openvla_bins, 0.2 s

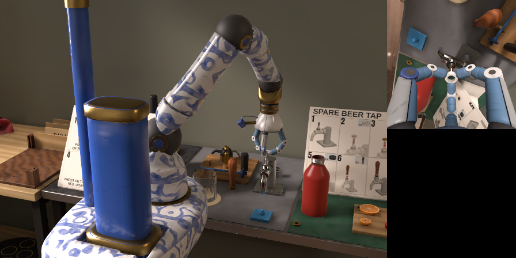R 244 85 1621, 1 94 33, 38 -31 87, 19, tips 0 -18 132, 15 9 132, -15 8 132. Base. Camera 786, -1 -94 -34

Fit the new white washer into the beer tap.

128 131 129 128 128 128 8 128 128 128 128 128 128 128 128 128 128 128 128
